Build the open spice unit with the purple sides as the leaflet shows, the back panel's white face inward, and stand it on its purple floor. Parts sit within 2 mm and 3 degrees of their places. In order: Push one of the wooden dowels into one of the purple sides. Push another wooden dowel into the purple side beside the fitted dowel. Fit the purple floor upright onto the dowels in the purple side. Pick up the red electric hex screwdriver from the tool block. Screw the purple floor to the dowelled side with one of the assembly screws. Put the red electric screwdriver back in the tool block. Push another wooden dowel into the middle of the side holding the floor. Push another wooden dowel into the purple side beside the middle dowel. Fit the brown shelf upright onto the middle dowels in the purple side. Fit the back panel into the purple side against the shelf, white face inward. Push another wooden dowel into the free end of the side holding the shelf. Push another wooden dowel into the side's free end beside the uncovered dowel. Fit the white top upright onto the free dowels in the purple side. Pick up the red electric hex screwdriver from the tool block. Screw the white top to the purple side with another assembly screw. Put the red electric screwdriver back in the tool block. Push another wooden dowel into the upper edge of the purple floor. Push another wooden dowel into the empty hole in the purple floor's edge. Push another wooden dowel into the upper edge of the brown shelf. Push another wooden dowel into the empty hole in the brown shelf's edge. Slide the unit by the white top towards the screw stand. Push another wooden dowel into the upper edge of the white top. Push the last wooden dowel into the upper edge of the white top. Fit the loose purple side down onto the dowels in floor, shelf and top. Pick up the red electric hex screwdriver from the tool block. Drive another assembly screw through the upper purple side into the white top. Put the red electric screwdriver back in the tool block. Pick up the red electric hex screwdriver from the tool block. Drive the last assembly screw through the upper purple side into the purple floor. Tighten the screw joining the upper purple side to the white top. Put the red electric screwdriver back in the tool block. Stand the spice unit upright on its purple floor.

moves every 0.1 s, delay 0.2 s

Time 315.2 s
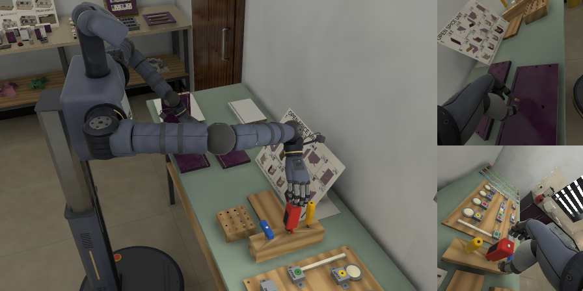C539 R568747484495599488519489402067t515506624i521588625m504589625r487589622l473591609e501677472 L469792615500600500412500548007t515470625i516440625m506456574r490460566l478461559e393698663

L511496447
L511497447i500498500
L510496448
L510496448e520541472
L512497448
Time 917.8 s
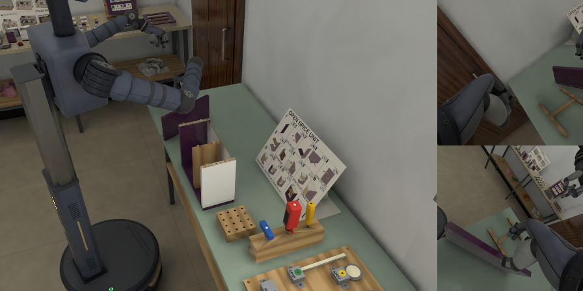C539 R458761665505600501430503572046t515516624i523578626m506578625r490540565l479539559e465709572 L426733738526596487404524483000t521456580i517452624m506457574r490460566l477461560e327712699

R501509499500500500500
hold
R500500500
hold
hold
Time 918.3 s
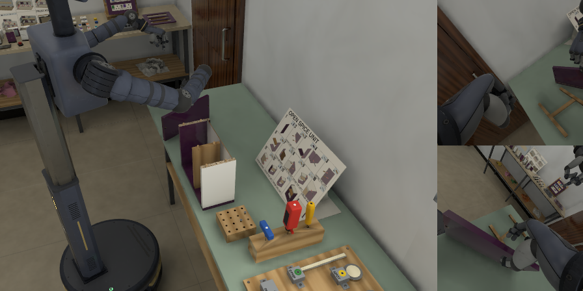C539 R462768665499600500431500572044t515517624i523577626m506577625r490540566l479539560e463711575 L425733738526596487404524483000t521456580i517452624m506457574r490460566l477461560e327712699

hold
hold
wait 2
R499508500500499500500
R499516499
R498519499500499500500
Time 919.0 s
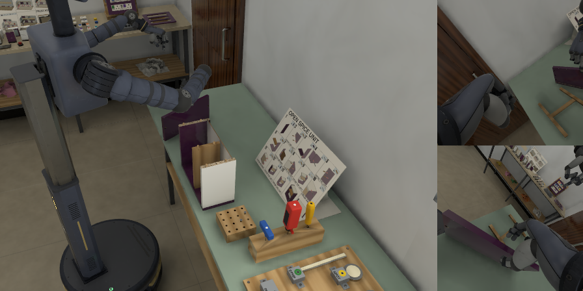C539 R462768665500600500431500572044t515517624i523577626m506577625r490540566l479539560e463711575 L426733738526596487404524483000t521456580i517452624m506457574r490460566l477461560e327712699

R499518500
R499518500
R500516500
R500510500
hold
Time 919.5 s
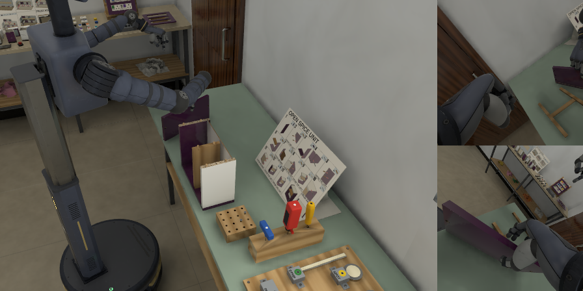C539 R462778665500600500430500571044t515517624i523577626m506577625r490540566l479539560e459713577 L426733738526596487404524483000t521456580i517452624m506457574r490460566l477461560e327712699

hold
Rt500504500i500495500m500496500
Rt500505500i500494500
Ri500494500m500496500
Rt500504500i500494500m500496500
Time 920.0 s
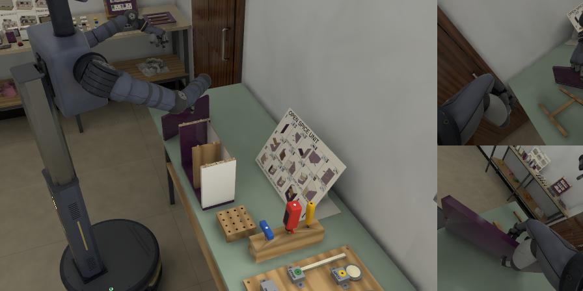C539 R462780665500600500430500571040t515519624i523574626m506575625r490540566l479539560e458714578 L426733738526596487404524483000t521456580i517452624m506457574r490460566l477461560e327712699

Rt500504500i500494500m500496500
Rt500504500i500494500m500496500
Rt500504500i500494500m500496501
Rt500504500i500494500m500496501
Rt500505500i500493500m500495500
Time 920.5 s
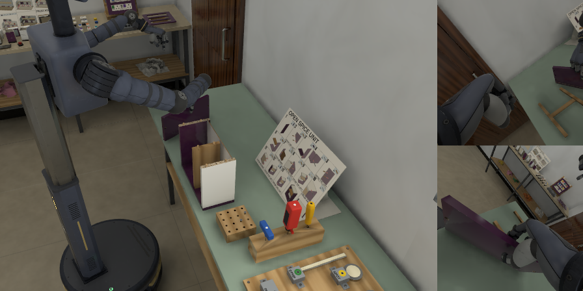C539 R462780665500600500430500571027t515525624i523565626m506569625r490540566l479539560e458714578 L426733738526596487404524483000t521456580i517452624m506457574r490460566l477461560e327712699

Rt500505500i500495500m500494500
Rt500505500i500500499m500494500
Rt499500500m500494500
Rm500494499
Rm500496500
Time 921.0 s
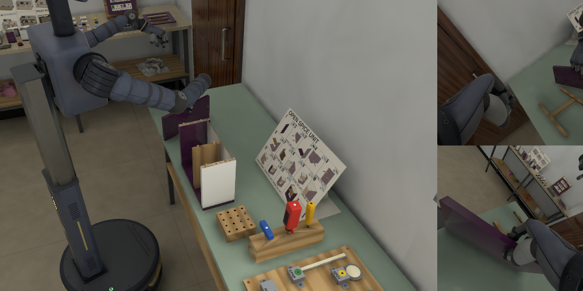C539 R461780665500600500430500571014t515531625i524560626m506561626r490540566l479539560e458714578 L426733738526596487404524483000t521456580i517452624m506457574r490460566l477461560e327712699

Rt502522493i499491497m500492496r500500499l500500499
Rt505541481i497481493m499485491r500500497l500500497
Rt508550469i496476489m498477485l501500497
R500497500i495476488m498476485r500500497
R500493500i495475487m499475484r500500497l501501498
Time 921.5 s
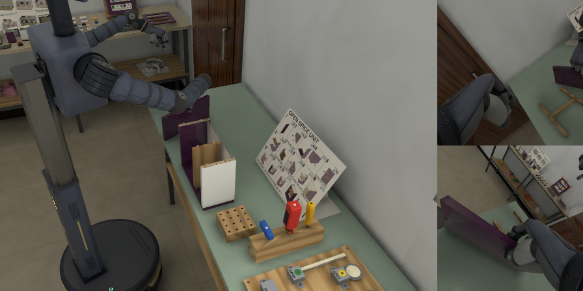C539 R462780665500600500430500571009t515534624i524559625m506559625r490540564l478539558e458714578 L426733738526596487404524483000t521456580i517452624m506457574r490460566l477461560e327712699

R500487500t507546470i496474487l501500498
R500483500r500500497l500500498
R500478500r500500497l500500498e509491495
R500473500
R500464500t507546471m499475485r500501497l500501498
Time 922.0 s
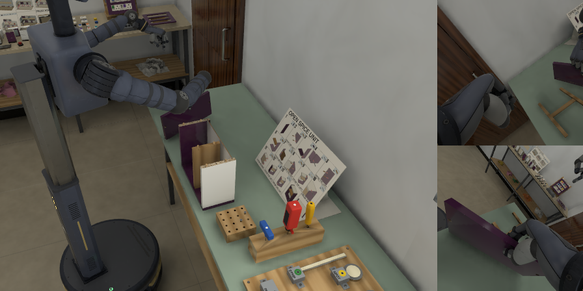C539 R462776665500600500430500571009t516535624i523559625m505558625r490540560l479540555e459713577 L426733739526596487404524483000t521456580i517452624m506457574r490460566l477461560e327712699

R499456499
R500452500
R499452499i496473486r499501499l500501498
R499452499
R499452500e511478500
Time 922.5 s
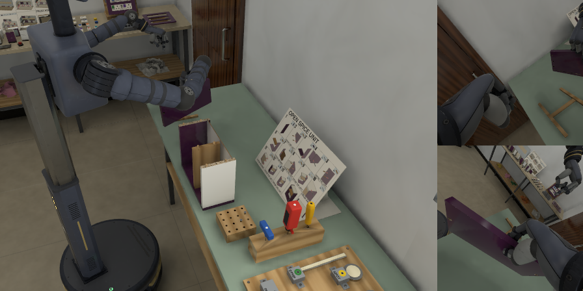C539 R462755665500600500430500571009t516535624i523559625m506558625r490541557l479541552e466707573 L426733739526596487404524483000t521456580i517452624m506457574r490460566l477461560e327712699

R499453500t506546471r500502499e510477502
R500452500e509477503
R499453499
R499452499
R499452500
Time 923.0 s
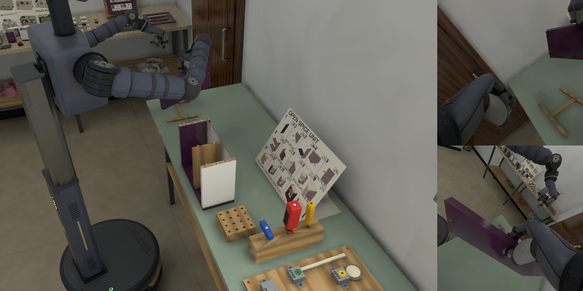C539 R462732665500600500430500571009t516535624i523559625m506558625r490543556l478542551e471696573 L426733739526596487404524483000t521456580i517452624m506457574r490460566l477461560e327711699

R499455500
R499472500
R499490500
hold
R501499499
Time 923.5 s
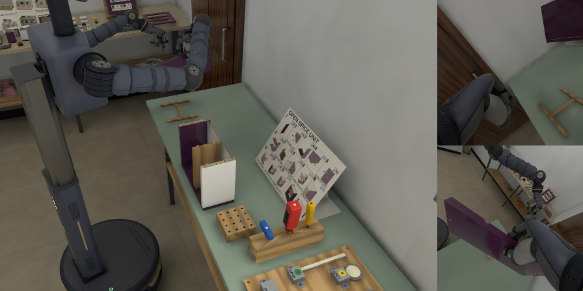C539 R461710665500600500430500571009t516535624i523559625m506558625r490543556l478542551e473686576 L426733739526596487404524483000t521456580i517452624m506457574r490460566l477461560e327712699

hold
R500498499
hold
hold
hold
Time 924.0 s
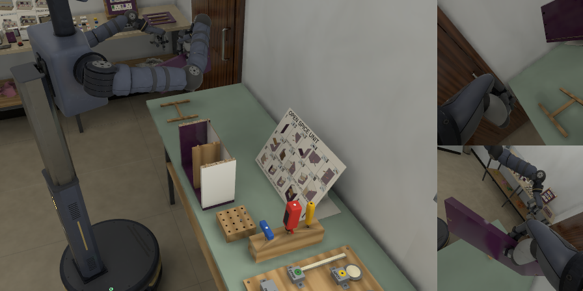C539 R462710665500600500430500571009t516535624i523559625m506558625r490543556l478542551e473686576 L426733739526596487404524483000t521456580i517452624m506457574r490460566l477461560e327712699

B500500499
B499500492
B496500477
R500498498 L501499498 B494500460
B492500447
R502498495 B490501437
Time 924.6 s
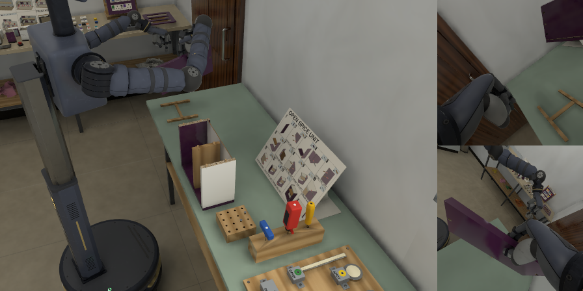C539 R463711663500600500432500573009t516535624i523559625m506558625r490543556l478542551e473686573 L429733737526596486404524485000t521456580i517452624m506457574r490460566l477461560e330712699

R501498496t505545472 L501499497 B489501431
R499498497500501500500 L500499498 B489501429
B490501432
B490501438
B492500447
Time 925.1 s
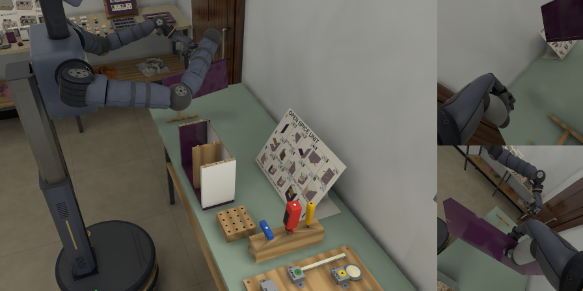C539 R478711627500600500454500589009t515535624i523559625m506558625r490543556l478542551e465686542 L465733708521596480403524511000t521456580i517452624m506457574r490460566l477461560e355712699

B494500460
R499498502 B496500475
L499500502 B498500490
R499498504499499500500 L497500504
hold
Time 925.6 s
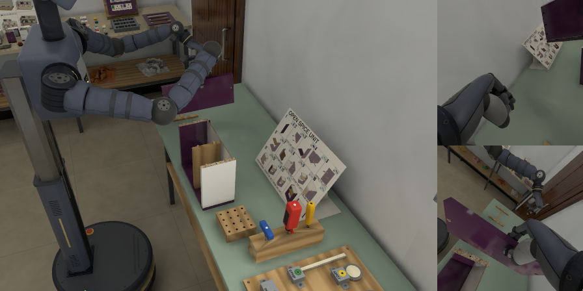C539 R482710606500600500468500595009t515535624i523559625m506558625r490543556l478542551e454686521 L481733687518596477406523526000t521456580i517452624m506457574r490460566l477461560e374712695

hold
hold
hold
R498488493497495495500
R496478489494491489500
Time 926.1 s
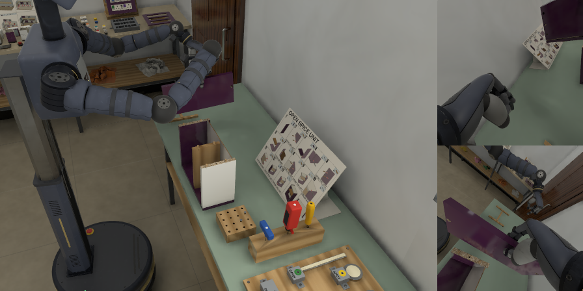C539 R481710607500600499467501594009t515535624i523559625m506558625r490543556l478542551e454686521 L480733688518596477406524525000t521456580i517452624m506457574r490460566l477461560e374712695

R495474488493489486500
R494475487493489487500
R495475486493489487500
R496477485493489487500
R496482485492489487500i495472485
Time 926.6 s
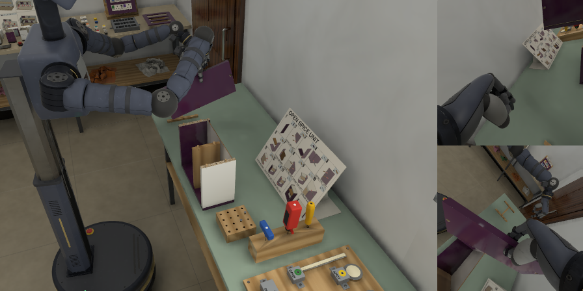C539 R481701602519598492455516588009t515535624i523559625m506559625r490543556l478542551e455678520 L480733688518596477406524525000t521456580i517452624m506457574r490460566l477461560e374712695

R496486486492489487500
R495490486493489487500
R495495486493489487500i494474486
R495500486493489487500
R496504485492489487500
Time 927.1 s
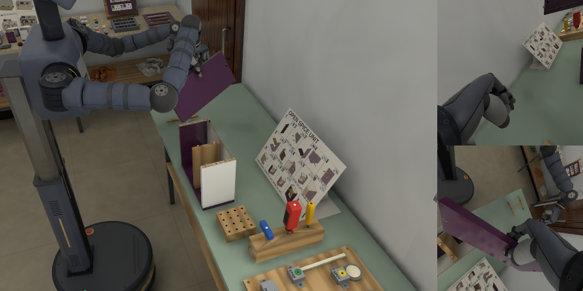C539 R480692593547587486444541572009t515535624i525558625m506559626r490543556l478542551e456671516 L480733688518596477406524525000t521456580i517452624m506457574r490460566l477461560e374712695

R496509485492489487500
R496513485493489487500
R496515485493489487500
R496516485493489487500
R496517485493489487500
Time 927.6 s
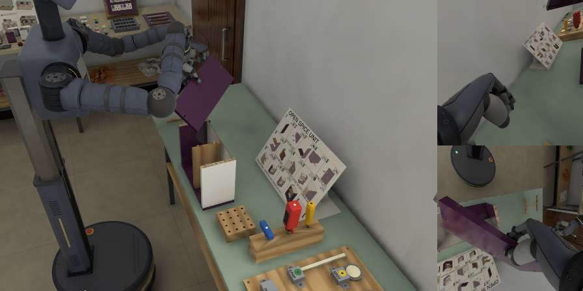C539 R479697585569571488444564553009t515535624i525558625m506559626r490543556l478542551e455670508 L480733688518596477406524525000t521456580i517452624m506457574r490460566l477461560e374712695

R496517485493489487500
R496517485492489487500
R496517484492489487500
R497517484493489487500e494504481
R497517485493489486500e494503481
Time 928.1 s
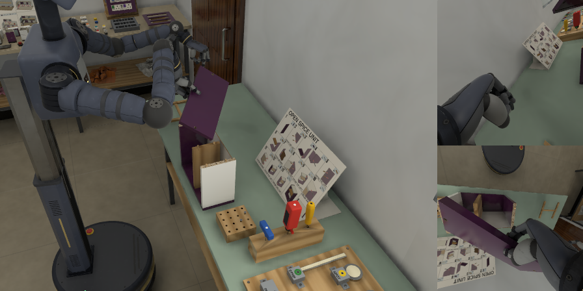C539 R478706577586551496453582532009t515535624i525558625m506559626r490543556l478542551e453674499 L480733688518596477406524525000t521456580i517452624m506457574r490460566l477461560e374712695

R497517484493489486500t507545473i494473486
R497517484493489487500
R497517484493489487500
R497517484493489486500
R498517484493489486500
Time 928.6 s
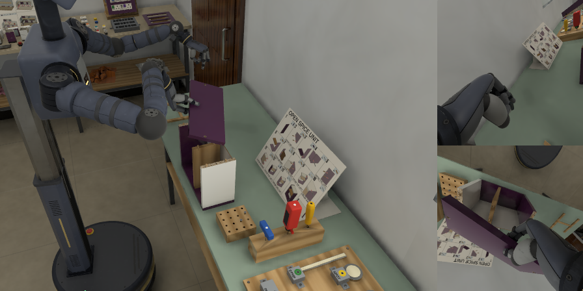C539 R478714569595528511470595513009t516534624i523559625m506558625r490543556l478542551e450677489 L480733688518596477406524525000t521456580i517452624m506457574r490460566l477461560e374711695

R498518484493489487500t505546472i495472485m498477486
R498521485493490487500
R498524486494491488500
R498526491496493492500
R499526496498497496500
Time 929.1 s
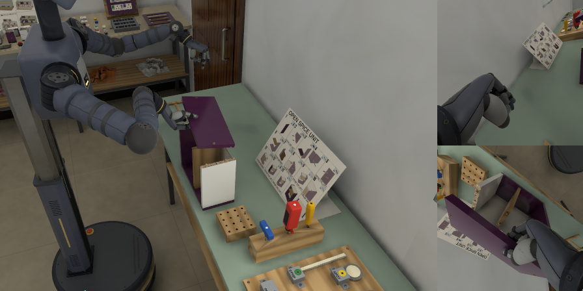C539 R477725562596508527493600497009t517534624i524558625m507557625r490543556l478542551e444682478 L480733688518596477406524525000t521456580i517452624m506457574r490460566l477461560e374711695

R500526499
R500524501500500499500
R499514501
R499504500
hold
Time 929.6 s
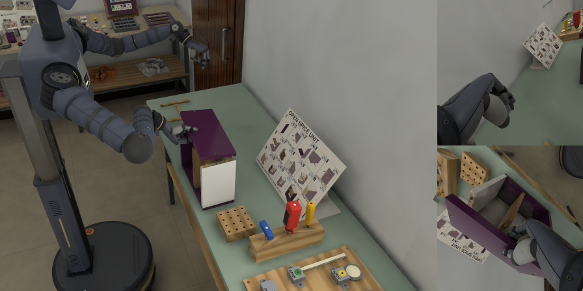C539 R477739560595504532498600494009t517534624i524558625m507557625r490543556l478542551e440689476 L480733688518596477406524525000t521456580i517452624m506457574r490460566l477461560e374711695

L499499500
hold
hold
hold
hold
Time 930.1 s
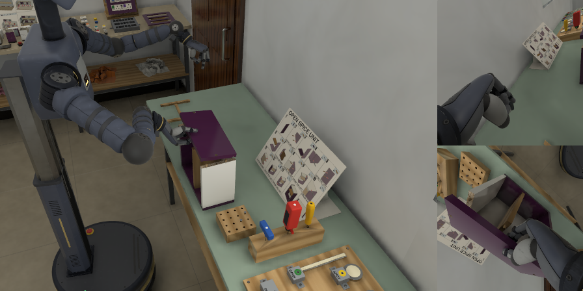C539 R477739560595504532498600494009t517534624i524558625m507557625r490543556l478542551e440690476 L480733688518596477406524525000t521456580i517452624m506457574r490460566l477461560e374711695

hold
R498502501501499495500
R497506502501498492500
R497508502501498492500
R497508502501498492500
R498507501
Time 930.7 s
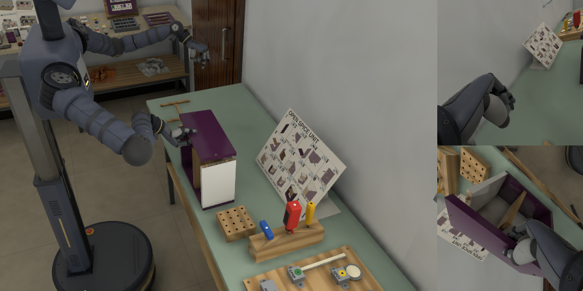C539 R476740561594498533504600495009t517534624i524558625m507557625r490543556l478542551e440692476 L480733688518596477406524525000t521456580i517452624m506457574r490460566l477461560e374711695

R498505500500499498500
R499504500
R499504500t504546472m498478487
hold
hold
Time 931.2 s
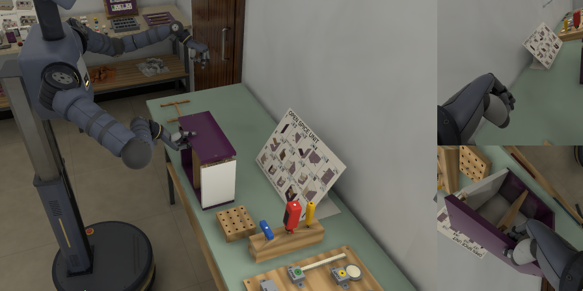C539 R476744561593492535510599496009t517534624i524558625m507557625r490543556l478542551e439696477 L480733688518596477406524525000t521456580i517452624m506457574r490460566l477461560e374711695

hold
R500503500
R500507499
R499507499
R499504500
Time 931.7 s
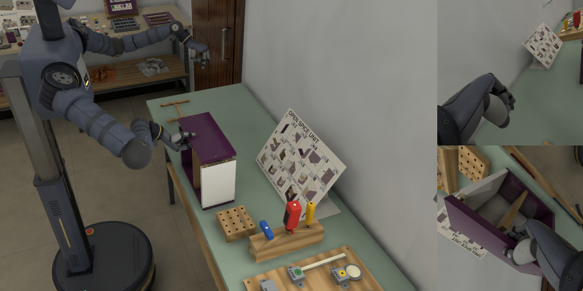C539 R476746561593492535510599496009t516534624i524558625m506557625r490543556l478542551e439696477 L480733688518596477406524525000t521456580i517452624m506457574r490460566l477461560e374711695

R499504501
R499504500e502500503
R499506500
R499507501
R499507500m499480489
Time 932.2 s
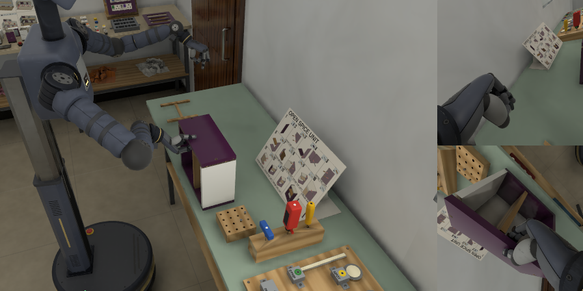C539 R476748561593491535511599496009t516533624i524558625m506557625r490543556l478542551e439697477 L480733688518596477406524525000t521456580i517452624m506457574r490460566l477461560e374711695

hold
hold
Rt504549471i495476486m499483490
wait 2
R499501500500500500500
R500500500t502539482i496481491m499487493
R500499500t500514496i499493497m500495498
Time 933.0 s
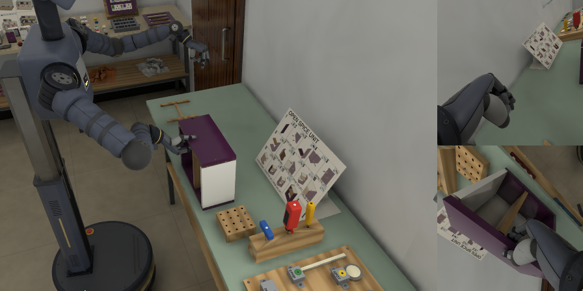C539 R476749561593490535512599497009t516531625i523556624m506555624r490543556l478542551e439698478 L480733688518596477406524525000t521456580i517452624m506457574r490460566l477461560e374712695

Rt500499500i499500500m500501500
Rt500498500i498502500m500502500
Rt500497500i499502500m500502500
Rt500496499i500503499m500503499
Rt499491499i500513500m500513499r500498504l500499504
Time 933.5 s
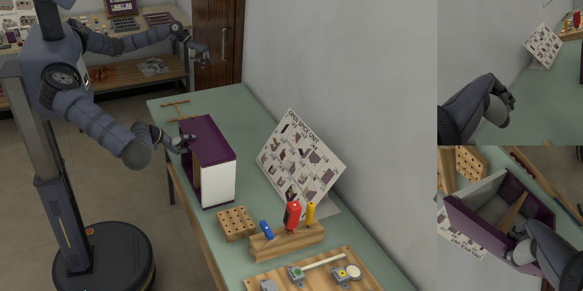C539 R476749561593490535511599497013t516529625i524558625m507557625r490543556l478542551e438698478 L480733688518596477406524525000t521456580i517452624m506457574r490460566l477461560e374712695

Ri500518500m499515500r500499504l500499503
Rt499495500i500511501m500511501r500498507l501498506
Ri500502501m500504501r500500504l500499503
R498501499r500500504
R489502495t500501500r500500502l500500502
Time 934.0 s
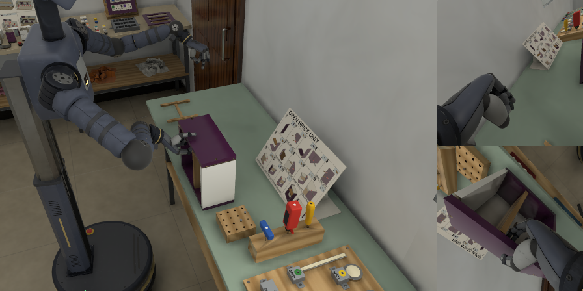C539 R476748561593490535512599497037t515521624i524575625m506572625r490541560l478540554e439698478 L480733688518596477406524525000t521456580i517452624m506457574r490460566l477461560e374711695

R478502492r500500502
R473502490
R474502490r500499501l501500502
R484502494r500499501
hold
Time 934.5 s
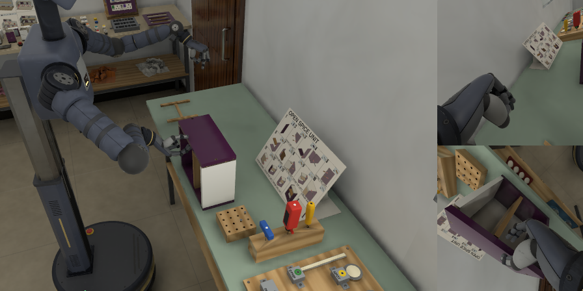C539 R467749558593491535511599497036t515521624i524572626m506572625r490541565l478539558e436700475 L480733688518596477406524525000t521456580i517452624m506457574r490460566l477461560e374711695

Rr500500501
hold
R500500500
hold
R499500499
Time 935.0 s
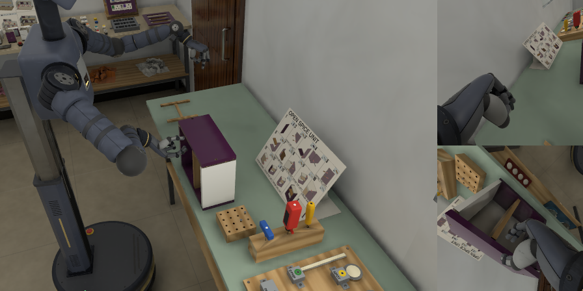C539 R464750557593490535512599497036t515521624i524572626m506572625r490540566l479539560e435701474 L480733688518596477406524525000t521456580i517452624m506457574r490460566l477461560e374711695

hold
hold
hold
Lt500500502i500497501m500500501
Lt499502518i499483504m499499512
Lt496519538i501465504m498487534
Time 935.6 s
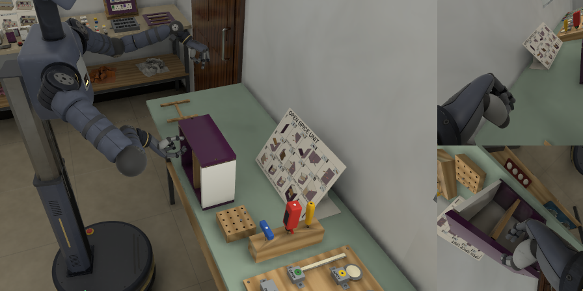C539 R464750557593490535512599497036t515521624i524572626m506572625r490540566l479539560e434701474 L480733688518596477406524525000t521456580i517452624m506457574r490460566l477461560e374711695

Lt495542540i504454500m499456547l501500500
Lt495552525i505464498m501442538
Lt497539507i506479497m502450517l501500500
Lt499518499i504488497m502478502
Lt500507498m500491499
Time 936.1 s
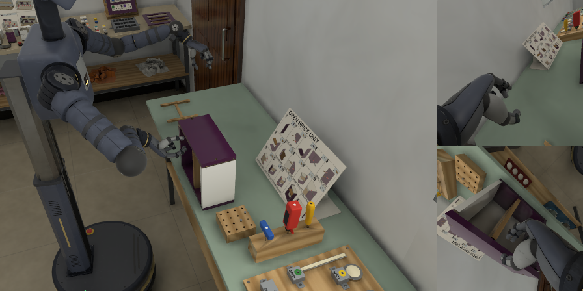C539 R464750556593490535512599497036t515521624i524572626m506572625r490540566l479539560e434701474 L480733688518596477406524525064t516492625i520406627m505420623r490460566l478461560e374711695

Lt500503499
hold
R498496499502503502500t500504500i500494500m500495500 L499500494501501500500t500496501i500504500m500504499
R495489499505507507500 L498500482502503500500t500491501i500505500
R494484499508510511500i500494500m500495500 L498499474502505501500i500503500m500505500
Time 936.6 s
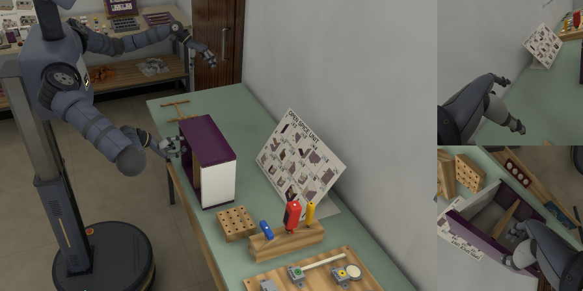C539 R464750556593490535512599497036t515521624i524572626m506572625r490540566l479539560e434701474 L480733688518596477406524525096t515512623i524396625m506394626r490460566l478461560e374711695

R493482499509511512500t499503500i500494500m500495500 L498499472502506501500t500494501i500499499m500506501
R493481499508511512500t499503500i500494500m500495500 L498499472502505501500t500495500i500496498m500506500
R494481499508511512500t500503500i500494500m500495500 L498500471502505501500t500495500i501494498m500505500
R494482499508511512500t500504500i500494500m500495500 L498499472502506501500i501491498m500505500
R494482499508511512500t500504500i500494500m500495500e506491502 L498499472502506501500t500495500m500505500
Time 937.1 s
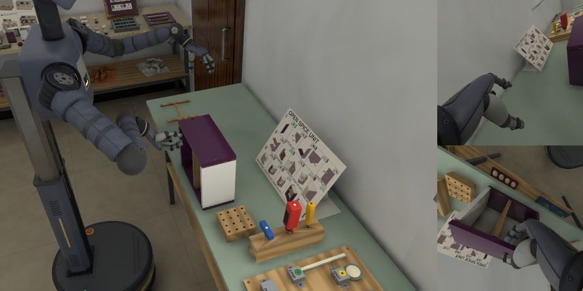C539 R461742555598505518494599509022t515526624i524563626m506565625r490540566l479539560e435700474 L479732676515597479408521534083t515502625i523405627m506403625r490460566l478461560e375713694

R494481499509511512500t500504500i500494500m500495500 L498499473503505501500t500495500m500505500
R495481499509511512500t500504501i500493500m500495500 L498499472503505501500t500495500m500505500
R495482499508511512500t500504500m500495500 L498499472502506500500t500496500m500505500
R494482499508511512500t500505500m500495500 L498500472502506500500t500496500m500505500
R494481499509511513500t500506500m500495500 L498500472502505501500t500496500m500505500
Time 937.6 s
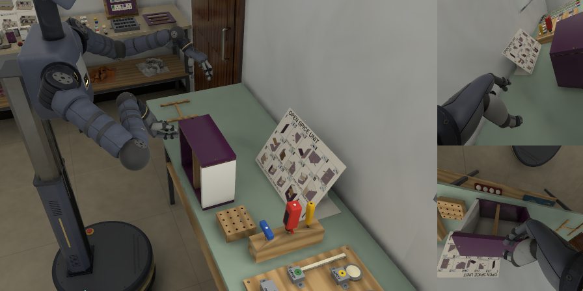C539 R458733554597526501475593527009t515532624i524554626m506557626r490540566l479539560e438695475 L478732661511598483412518544075t515494624i524398626m506410625r490460566l478461560e378714691

R495481498508511512500t500505500 L497499472502505501500t500496500m500505500
R495482498508511512500t500505500 L497499472502505501500t500496500m500505500
R495482498508511512500t500506500 L498499472502505501500t500496500m500505500
R496482498508511512500t501513495i498494497m499494496r500500499l500500499 L498499472502506501500m500505500
R496482498509511512500t502522490i497489495m499489494r500500497l500500497 L498499472503506501500t500497500m500505500
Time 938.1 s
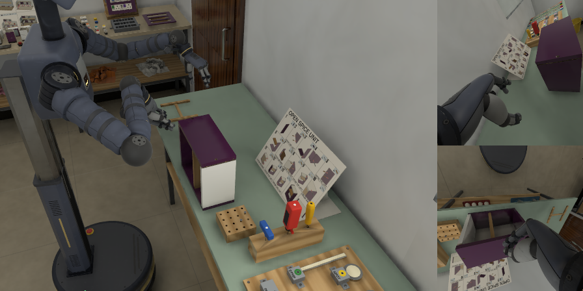C539 R454724553587549488462580547000t515539625i524551626m506551626r490540566l479539560e439691475 L477732646508599486416515553066t515489624i524398626m506418625r490460566l478461560e383715688

R496482498509511512500t503526487i496487494m499487493 L498500472503505501500t500497500m500505500
R497483498508511512500t503526487i496487494m498488493r500500497l501501497 L498499472502505500500m501505500
R498484498508511512500t502517492i498491496m498493496r500500497l501501498 L497499472502505500500t500497500m501505500
R500487498508511512500t502507497i502495498m500498499r500500497l501501498 L497500472502506501500m500505500
R505490499508510512500t500499499i504498499m499501500r500500497l500500498 L498499473502506501500t500497500m500505500
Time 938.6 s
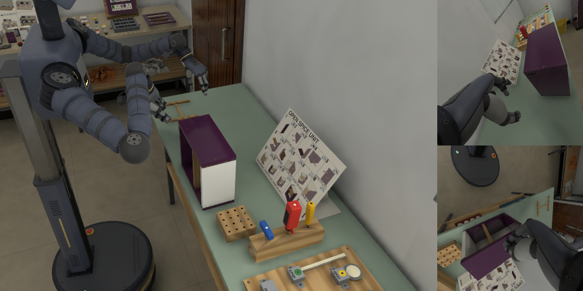C539 R452715551570569481458561567000t514544623i521550625m505548624r490540563l479540557e439687472 L476732631506599489422511562058t515484624i524398626m506426625r490460566l478461560e389716683

R509494500509510513500i501499500m501502501r500500497l500500498 L498499472502505501500m500505500
R514499500509511513500r500501498l500500498 L498499472503505501500t500498500m500505500
R519504500508511512500l500500499 L498499472503505501500t500497500m500505500
R525510502508511512500r500501501l500500501 L498500472502505501500m500505500
R531515504508511512500 L498500473502505501500t500497500m500505500
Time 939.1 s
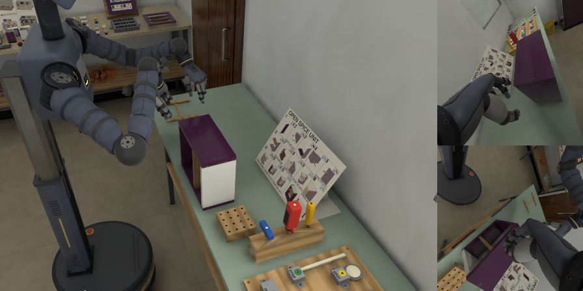C539 R454711551547586481460540583000t515542623i524551626m505550625r490540559l479540553e437686469 L475731616503600494429507570050t515481624i524398626m506434625r490460566l478461560e397717677

R535519505509511511500m500499500 L498501474502505501500t500497500m500505500
R537521504509511511500t499502500 L498502474502505500500m500505500
R538522503508510512500i499499499 L498503475502505500500t500497500m500505500
R538522504508510512500 L498504477502505501500t499497500m500505500
R536523504508510511500i499499499 L499506483501504501500t499497500m500505500
